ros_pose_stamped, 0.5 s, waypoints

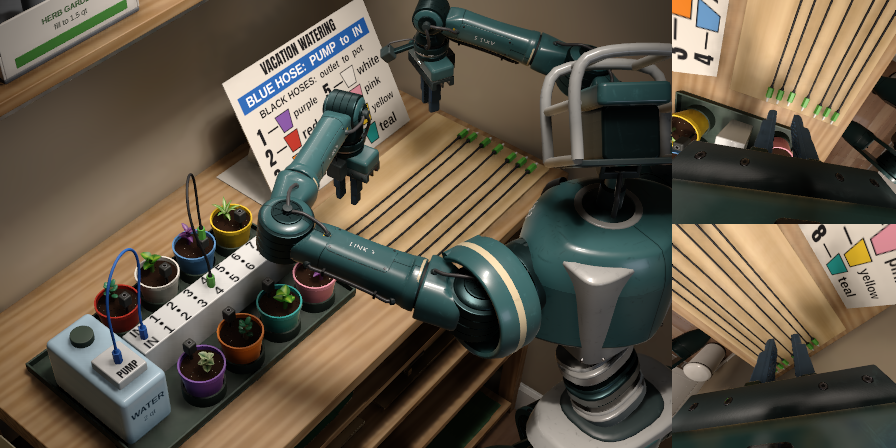R 592 -117 195, -1 -8 -100, 98 -21 1, 22. L 493 151 154, 2 -7 -100, -92 -40 1, 22. Base. Camera -707 1001 1488, 59 -41 -69, -56 -83 1
right_pose: {position: {x: 0.5924, y: -0.1167, z: 0.1947}, orientation: {x: 0.778, y: 0.627, z: -0.026, w: 0.028}}
right_gripper: {position: 0.0215}
left_pose: {position: {x: 0.4929, y: 0.1507, z: 0.1537}, orientation: {x: 0.836, y: -0.547, z: 0.027, w: 0.023}}
left_gripper: {position: 0.0215}
base: {forward: 0.0000, left: 0.0000, turn_left: 0.000}

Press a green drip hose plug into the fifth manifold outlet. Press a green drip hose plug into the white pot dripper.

right_pose: {position: {x: 0.6235, y: -0.2100, z: 0.0925}, orientation: {x: 0.616, y: 0.749, z: -0.150, w: 0.190}}
left_pose: {position: {x: 0.5222, y: 0.1430, z: 0.0830}, orientation: {x: 0.784, y: -0.572, z: -0.195, w: -0.139}}
base: {forward: 0.0000, left: 0.0001, turn_left: 0.000}
